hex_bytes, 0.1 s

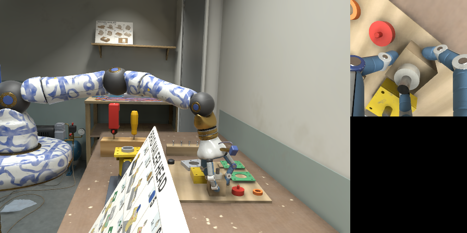R 146 359 833, 25 97 -3, -96 24 -15, 42, tips 0 -25 143, 28 14 145, -31 9 145. Base. Camera 400, 1 18 98, 100 -3 0

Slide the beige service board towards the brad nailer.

8018447E2800800800CE88007F680C7EF7EF7F380A817801800800800
